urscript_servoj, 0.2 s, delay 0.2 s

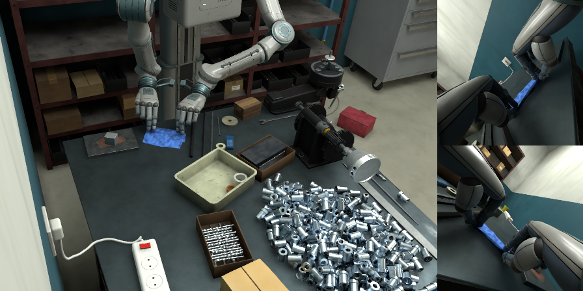R joints 105 40 -12 136 -56 126 -53, 323 -381 25, 41 -29 -87, 78 -39 50, 0, tips 17 42 122, 23 56 122, 6 51 124, -8 28 64, -17 31 56. L joints 50 2 81 87 -24 41 -121, 388 -304 23, 30 -40 -87, -42 76 -49, 0, tips 15 -40 123, 24 -52 120, 6 -51 124, -8 -29 64, -17 -31 57. Torso joints 832. Camera 1434 -964 932, -62 49 -62, 58 81 6
servoj([1.8367, 0.6924, -0.2148, 2.3721, -0.9717, 2.1966, -0.9182]) # right
rq_move(255) # right
set_thumb([0.017, 0.042, 0.122]) # right
set_index([0.023, 0.056, 0.122]) # right
set_middle([0.006, 0.051, 0.124]) # right
set_ring([-0.008, 0.028, 0.064]) # right
set_little([-0.017, 0.031, 0.056]) # right
servoj([0.8680, 0.0359, 1.4183, 1.5179, -0.4220, 0.7109, -2.1051]) # left
rq_move(255) # left
set_thumb([0.015, -0.040, 0.123]) # left
set_index([0.024, -0.052, 0.120]) # left
set_middle([0.006, -0.051, 0.124]) # left
set_ring([-0.008, -0.029, 0.064]) # left
set_little([-0.017, -0.031, 0.057]) # left
set_torso([0.832])

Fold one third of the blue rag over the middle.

servoj([1.8689, 0.7042, -0.2304, 2.3892, -0.9356, 2.1197, -0.8808]) # right
rq_move(254) # right
set_thumb([0.016, 0.051, 0.118]) # right
set_index([0.023, 0.055, 0.121]) # right
set_middle([0.006, 0.044, 0.121]) # right
set_ring([-0.008, 0.030, 0.064]) # right
set_little([-0.017, 0.031, 0.058]) # right
servoj([0.9048, 0.0330, 1.3963, 1.5293, -0.3402, 0.7300, -2.1307]) # left
set_thumb([0.016, -0.052, 0.118]) # left
set_index([0.023, -0.049, 0.119]) # left
set_middle([0.005, -0.046, 0.121]) # left
set_ring([-0.009, -0.029, 0.064]) # left
set_little([-0.017, -0.031, 0.059]) # left
